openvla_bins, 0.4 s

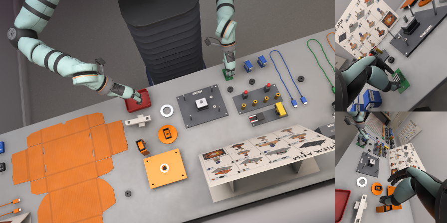R -131 -45 984, 15 33 93, 94 23 -24, 42, tips 13 12 105, 20 67 106, 5 67 106. L 266 -175 1199, 15 33 93, -23 -90 36, 16, tips 13 -20 105, 13 -59 106, 6 -37 62. Base. Camera 1124, -15 -33 -93

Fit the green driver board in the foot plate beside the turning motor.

128 128 128 128 128 128 134 128 128 128 128 128 128 128 128 128 129 130 133 128 128 126 0 128 124 128 128 131 128 128 128 128 128 128 128
